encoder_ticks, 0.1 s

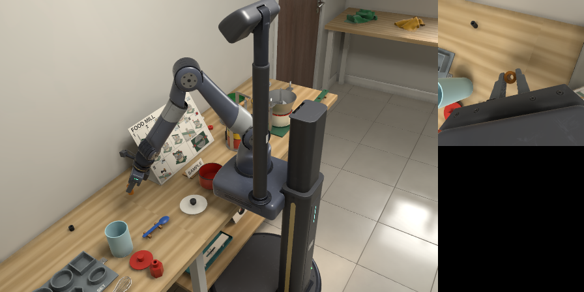R joints -46 45 99 -41 9 50, 441 360 126, 42 29 -86, 57 -82 0, 23. Torso joints 571. Base. Camera -600 1089 1182, 49 -64 -59, -81 -58 -5
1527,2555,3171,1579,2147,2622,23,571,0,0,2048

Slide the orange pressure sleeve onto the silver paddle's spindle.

1554,2483,3290,1324,2134,2900,0,571,0,0,2048
